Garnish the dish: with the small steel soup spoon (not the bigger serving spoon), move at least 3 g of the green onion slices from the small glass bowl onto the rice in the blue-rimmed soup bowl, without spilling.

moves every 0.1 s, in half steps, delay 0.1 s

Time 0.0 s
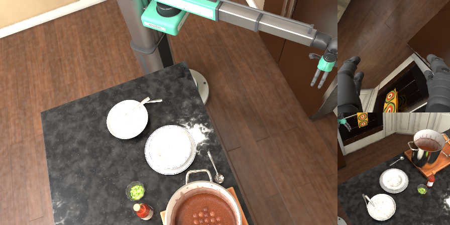C563 R646865466500600500545500589126t518426647i518574647m482574647r482426647e624804478

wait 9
R498500498t500501500i500499500m500499500r500501500
R491500486497502495500t500509500i500491500m500491500r500509500
R480500469492504488500t500512500i500488500m500488500r500512500
R464496451490506481500t500511500i500489500m500489500r500511500
R454494439487508475500t500508499i500490499m500490499r500510499
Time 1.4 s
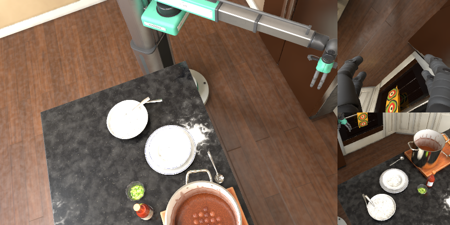C563 R644865462504600497547500588116t518434647i518566647m482566647r482434647e620804476

R446488429482510471500t500506500i500489500m500489500r500511500
R439484425480512471500t500505500i500489500m500489500r500511500
R435478422480512471500t500506500i500488500m500488500r500512500
R433474422479512473500t500507500i500489497m500489497r500511497
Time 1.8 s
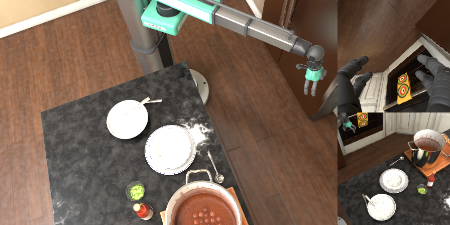C563 R633863447524596484553501585094t518443647i518553647m482553647r482447647e598804471

R431472423479514475500t500508500i500489493m500489493r500511493
R430470425479514475500t500508500i500488487m500488487r500512487
R430470427478512477500t500509497i500488486m500488486r500512486
R428468429480512479500t500509493i500489490m500489490r500511490
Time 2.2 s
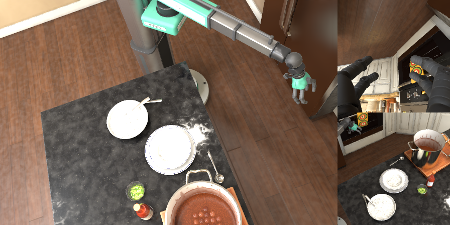C563 R618857429540586467562502579070t518452647i518538640m482538640r482462640e575804466

R425468432482512482500t500509490i500490495m500490495r500510495
R422470434483514484500t500512487i500490499m500490499r500510499
R422472434485514486500t500511490i500495500m500495500r500505500
R422474436486514489500t500509494i500495500m500495500r500505500
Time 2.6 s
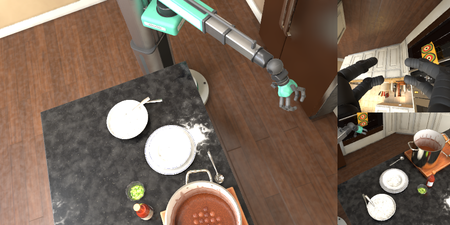C563 R602849413547574452569503572045t518465637i518525631m482525631r482475631e556804461

R418478437488514491500t500506498i500497500m500497500
R415480438489512494500t500507499
R413486440491512496500t500504499i500498499m500498499r500502499
R412490442495514497500t500508497i500490495m500490495r500510495
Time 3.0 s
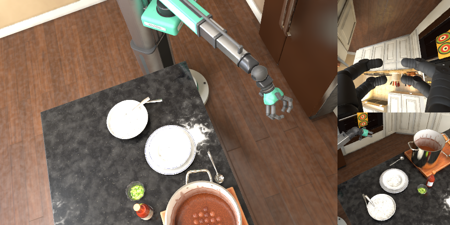C563 R584844399547565441576504565030t518475631i518521631m482521631r482479631e539804455

R412494444497514497500t500500499i500498500m500498500r500502500
R410498445500514500500t500505498i500492497m500492497r500508497
R407504449502514502500t500500502i500505503m500505503r500495503
R406510451505514505500
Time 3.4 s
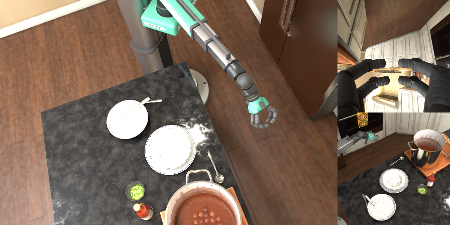C563 R563843386542563435582504557020t518479629i518515629m482515629r482484629e525804447

R406514453507514506500
R406516455511512505500
R405520459513512505500i500501500m500501500
R404524460515512507500
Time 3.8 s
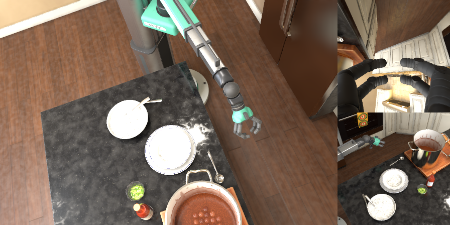C563 R542846375534568435587503549023t518480631i518519631m482519631r482480631e511804438

R404526462517512508500
R403528464517512508500
R403528468519512506500
R404528473521512507500
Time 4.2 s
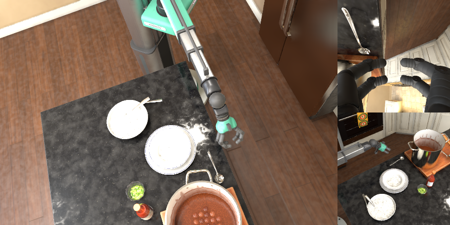C563 R520851367525577441591502541024t518480631i518520631m482520631r482480631e497804427

R408526474521512507500
R417522478521510507500
R432516483518508504500
R451512489512506503500
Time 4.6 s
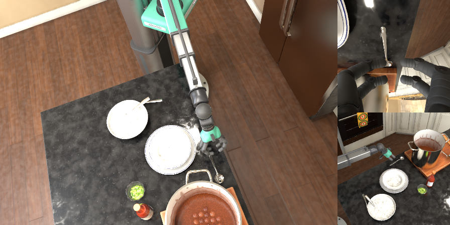C563 R500857362517586453594500534024t518480631i518520631m482520631r482480631e484804415

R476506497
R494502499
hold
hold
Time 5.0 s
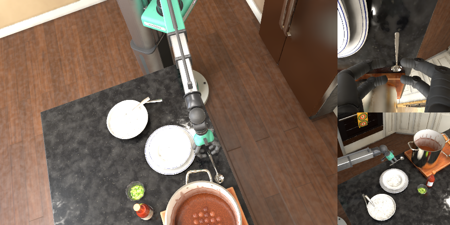C563 R493859360515589457595500531024t518480631i518520631m482520631r482480631e479804411

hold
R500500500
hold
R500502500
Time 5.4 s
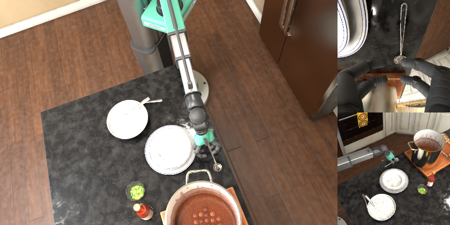C563 R493859360514589457595500531024t518480631i518520631m482520631r482480631e479804411

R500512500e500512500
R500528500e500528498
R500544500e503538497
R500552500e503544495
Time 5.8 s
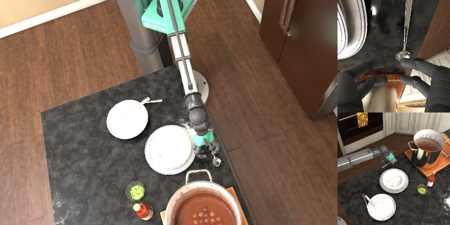C563 R493862360514589457595500531024t518480631i518520631m482520631r482480631e479807411

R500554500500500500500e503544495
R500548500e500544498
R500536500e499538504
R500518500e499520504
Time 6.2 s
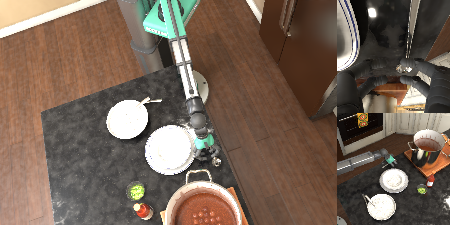C563 R493872360514589458595500531024t518480631i518520631m482520631r482480631e480817411

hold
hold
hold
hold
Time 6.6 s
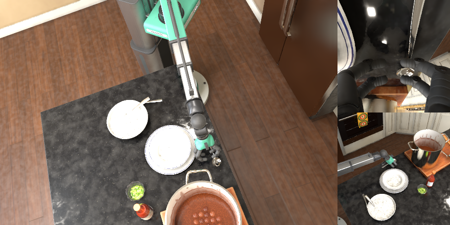C563 R493874360514589457595500531024t518480631i518520631m482520631r482480631e480819411

R500500516
R501500533
R501498549500502500500
R503500560
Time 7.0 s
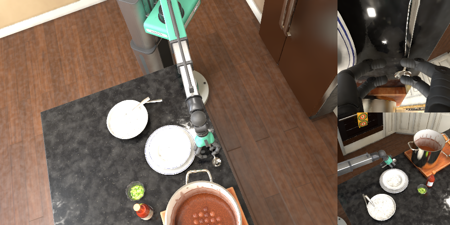C563 R493874365514589457595500531024t518480631i518520631m482520631r482480631e480819415

R504500566500502500500
R502500564500502500500
R501500551500502500500
R502500539
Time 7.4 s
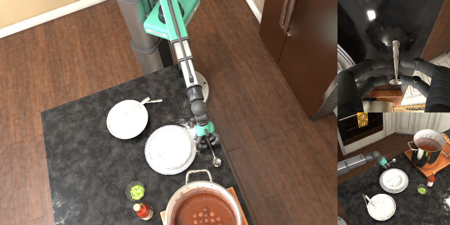C563 R494874379514589456596500529024t518480631i518520631m482520631r482480631e480819429

R502500521
hold
hold
R504500480
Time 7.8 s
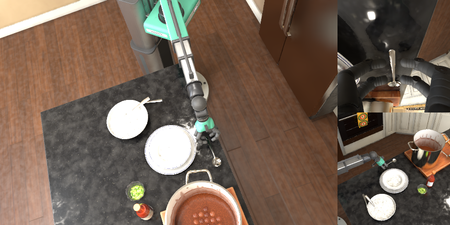C563 R494874383513589456596500529024t518480631i518520631m482520631r482480631e480819434

R510500465
R511506459506498501500
R507512467513498505500
R505514479517500506500
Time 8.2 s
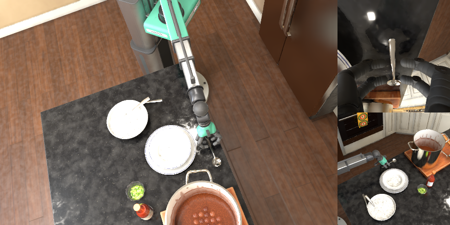C563 R496875376513590459595500530024t518480631i518520631m482520631r482480631e482819427

R504514493517500506500
R500512500517500506500
R500512500517500506500
R500510498517500506500
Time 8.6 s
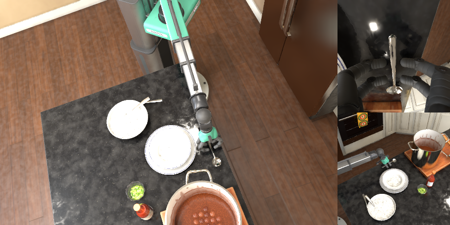C563 R496878375509595471595500530024t518480631i518520631m482520631r482480631e485819417

R500506500514500503500
R500504500508500502500
hold
hold
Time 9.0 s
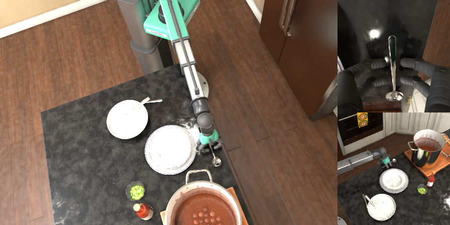C563 R496880375507598479595500530024t518480631i518520631m482520631r482480631e486819412

Rt500505500i500496500m500496500r500504500
Ri500495500m500495500r500505500
Rt500505500i500495500m500495500r500505500
Rt500503500i500495500m500495500r500505500
Rt500503500i500495500m500495500r500505500
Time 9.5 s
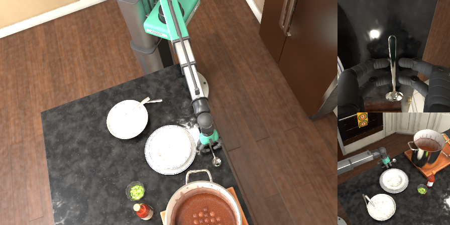C563 R496880375506598479595500530015t518485631i518516631m482516631r482484631e486819412

Ri500495500m500495500r500505500
Rt500503500i500495500m500495500r500505500
Rt500504500i500495500m500495500r500505500
Rt500499500i500500499m500495500r500505500
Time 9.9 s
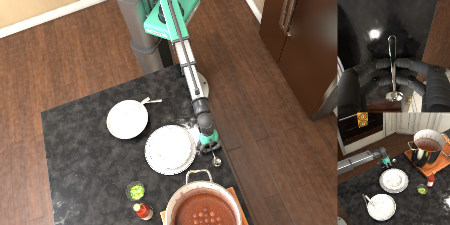C563 R496879375506598479595500530007t518488631i518511631m482510631r482489631e486819412

Rt500500499i500498499m500499499r500502499
Rt500502498i500495497m500496497r500505497
Rt500504498i500493497m500495496r500506496
Ri500494497
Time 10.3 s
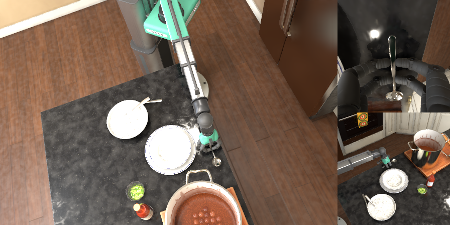C563 R496879375507598479595500530006t518488630i518510631m482509631r482491631e486819412

Rm500495498
Rr500505498
hold
hold
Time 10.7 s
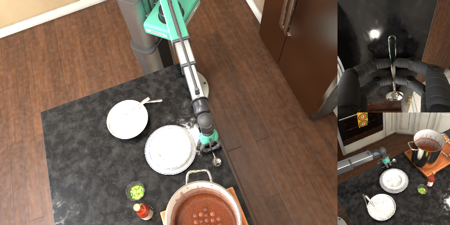C563 R496879375507598479595500530005t518489630i518509630m482509630r482491630e486819412

R498496500
R498486500e500484500
R500470500e500470498
R500456500e500460500
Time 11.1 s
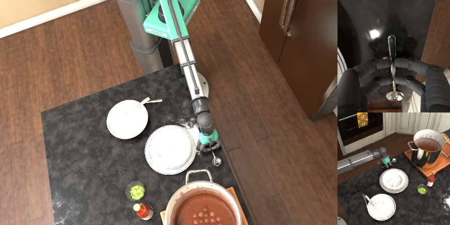C563 R496877375506598479595500530004t518489630i518509630m482508631r482491631e486818412

R500444500e499456504
R500444500e499456506
R500444500e500458502
R500444500e500458502
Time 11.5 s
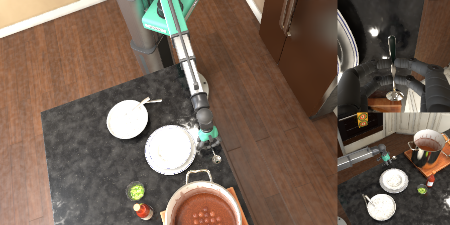C563 R496867375507597478595500530004t518489630i518509630m482508631r482491631e486808412

R500444500e500458502
R500444500e500458500
R500448500e500458498
R500460500e501458494
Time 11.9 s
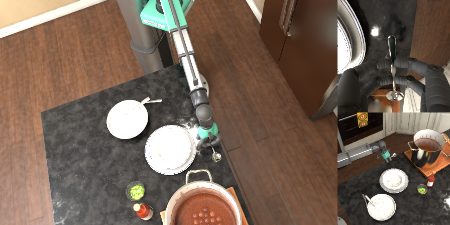C563 R496857375507597478595500530004t518489630i518509630m482508631r482491631e486798412

R500476500e501476494
hold
hold
hold
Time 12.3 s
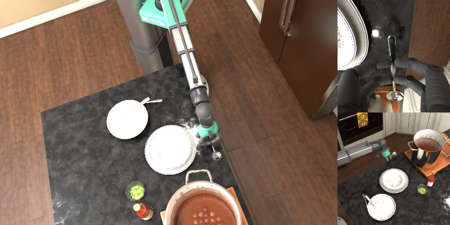C563 R496853375506598480595500530004t518489630i518509630m482508631r482491631e486793412

hold
R485500501502506500500
R471502500504514501500
R459502499506522501500
R454502502506530501500
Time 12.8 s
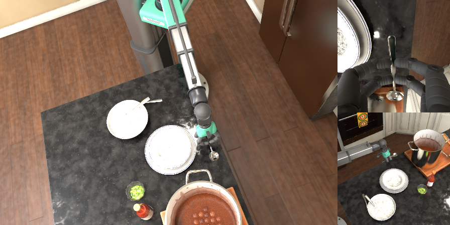C563 R493853375505598481597500525004t518489630i518509630m482508631r482491631e484793411

R454502502506534501500
R456502503504536501500
R461502502504536501500
R464502504504538501500
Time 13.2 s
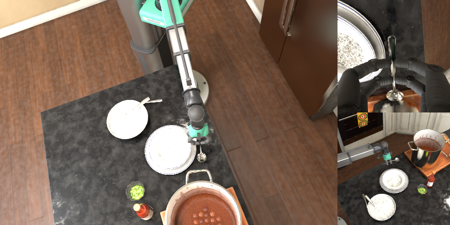C563 R483854375500599484600500500004t518489630i518509630m482508631r482491631e478793410

R466502505504538499500
R468502505504538499500
R472500504504536499500
R474500505504536499500
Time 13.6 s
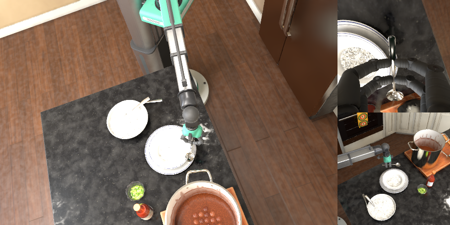C563 R475854376497599488596500471004t518489630i518509630m482508631r482491631e473793408

R476500505504538499500
R476502505502538498500
R478502505502536498500
R480500506502536498500
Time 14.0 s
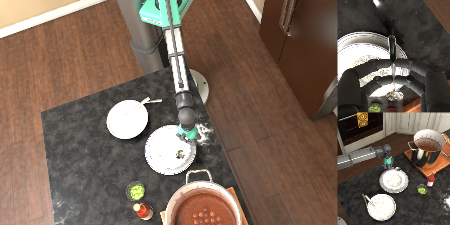C563 R470854378495600492584500445004t518489630i518509630m482508631r482491631e469793407

R485500505502538498500
R486500507505538497500
R488500508505536495500
R490500506503536495500
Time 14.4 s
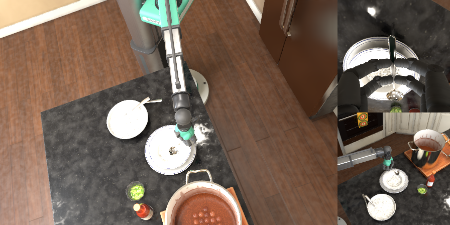C563 R466854379495600496565500424004t518489630i518509630m482508631r482491631e466793406

R493500505503536495500
R495500503503536495500
R498500502504538493500
R500500502504538493500
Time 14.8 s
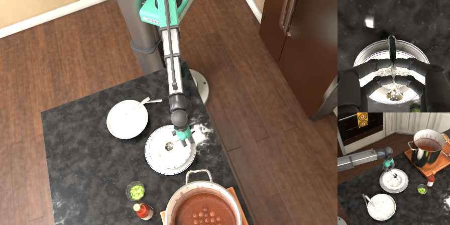C563 R464854380499600500541500409004t518489630i518509630m482508631r482491631e463793405

R502500498502536492500
R503500497502536490500
R503500495500536490500
R502498490500536490500
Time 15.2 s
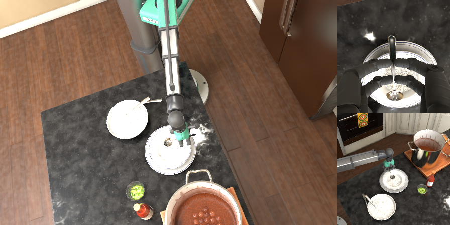C563 R465854380506600502513501401004t518489630i518509630m482508631r482491631e459793404

R505498489500536490500
R505498485498534489500
R504496482498534489500
R502496480498536489500
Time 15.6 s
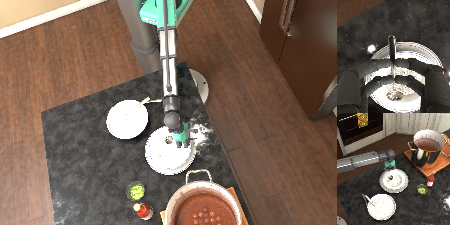C563 R466854378514599498486500401004t518489630i518509630m482508631r482491631e456793403

R501496476496536489500
R502494474495536487500
R501492469495534487500
R497492467492534488500
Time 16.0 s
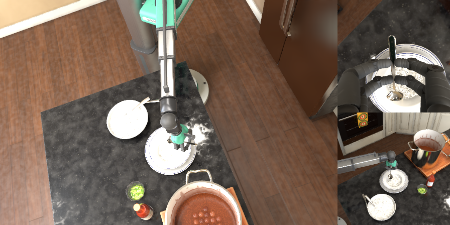C563 R467853372522597491459501409004t518489630i518509630m482508631r482491631e452793402

R494492464492536490500
R492490463492536490500
R489490459490534488500
R485488458488534489500
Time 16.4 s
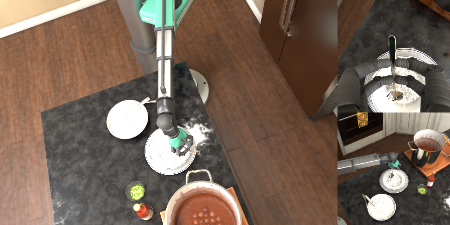C563 R466851364526594479436501423004t518489630i518509630m482508631r482491631e449793401

R481488455488534489500
R477486454488532489500
R472484451486532491500
R468482452483534492500
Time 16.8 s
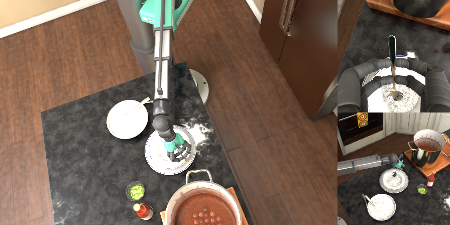C563 R462848353527590465419501442004t518489630i518509630m482508631r482491631e445793400

R464480451483534492500
R458478450481532492500
R454474449479530493500
R450472448479530493500
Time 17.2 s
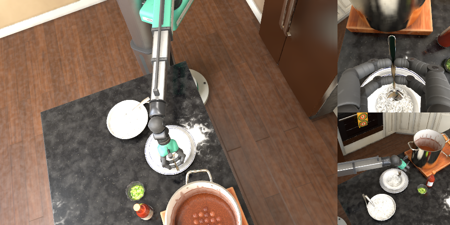C563 R453844342521582447407501464004t518489630i518509630m482508631r482491631e441793399

R444468449477530495500
R440464448474528496500
R436458447472524496500
R432452446470522497500
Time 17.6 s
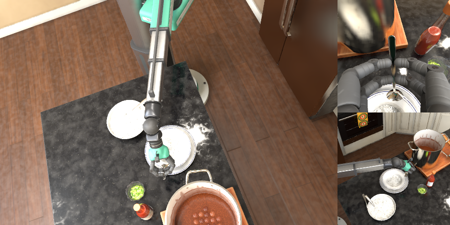C563 R441836330511571430401501486004t518489630i518509630m482508631r482491631e435793397

R427450449469522499500
R422448454469522499500
R417448459471522500500
R415452467473522502500
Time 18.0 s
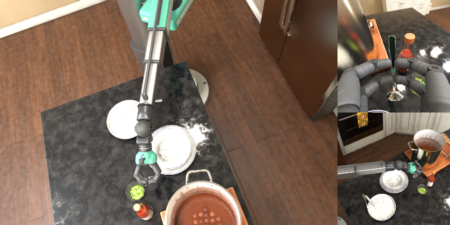C563 R424825318499553415400501502004t518489630i518509630m482508631r482491631e427793395

R415458475477520503500
R420466480481520502500
R433476487487518501500
R453486492493512503500
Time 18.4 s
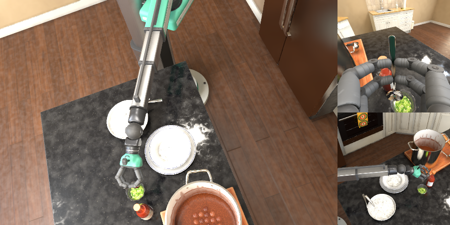C563 R405816311484537408402502517004t518489630i518509630m482508631r482491631e418793392

R476492497498506502500
hold
hold
hold
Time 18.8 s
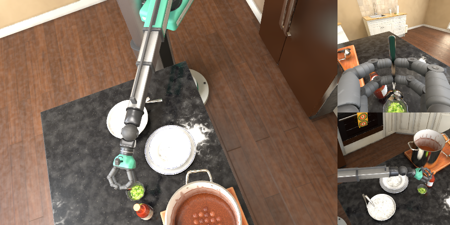C563 R398814310479534408403502523004t518489630i518509630m482508631r482491631e415793391

R500504500
R500516500500500500500e500516500
R500532500e500534500
R500548500e500542500
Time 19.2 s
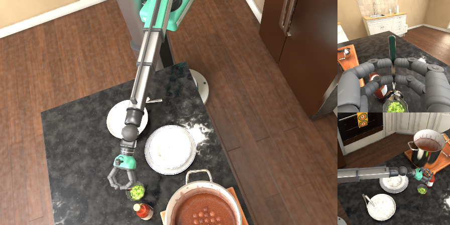C563 R398816310479534408403502523004t518489630i518509630m482508631r482491631e415794391

R500554500e500544498
R500554500e500544498
R500552500e500542498
R500550500e500542498
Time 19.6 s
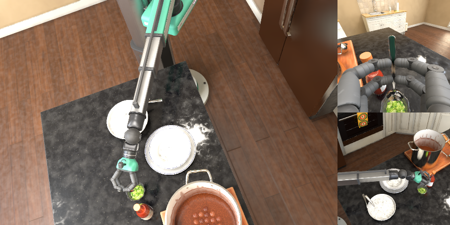C563 R398827310479535409403502523004t518489630i518509630m482508631r482491631e415804391

R500542500e502542500
R500528500e502536502
hold
hold
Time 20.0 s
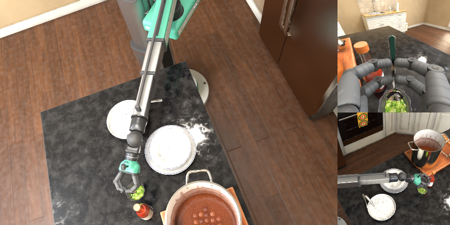C563 R398835310479534408403502523004t518489630i518509630m482508631r482491631e415813391

hold
hold
hold
R497512487506500499500
R491526474513500497500
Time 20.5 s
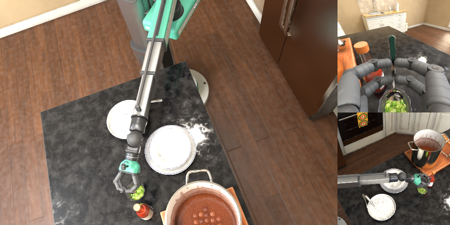C563 R398835310479534408403501523004t518489630i518509630m482508631r482491631e415814391

R491534467517500496500
R492534472517500496500
R494528480515500495500
R497524487513500497500
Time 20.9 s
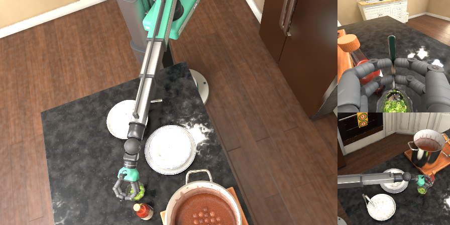C563 R397842304480546413403502523004t518489630i518509630m482508631r482491631e413814382

R498520489511500496500
R498518489511500496500
R496518491511500498500
R496518491511500498500
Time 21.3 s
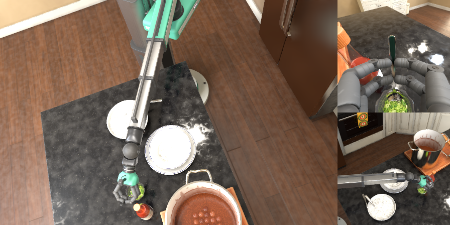C563 R396847301481553418403502523004t518489630i518509630m482508631r482491631e412814377

R498520491511500496500
R497522493513500497500
R499522496513500497500
R500520498513500497500
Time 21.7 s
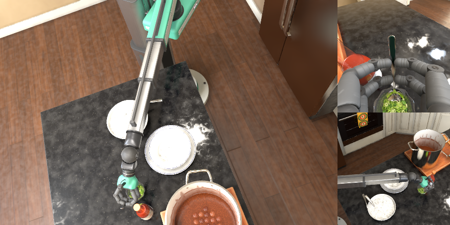C563 R395851300483561423403502523004t518489630i518509630m482508630r482491631e410814373

R500520502513500497500
R502518509511500496500
R503512515507500497500
R504504519
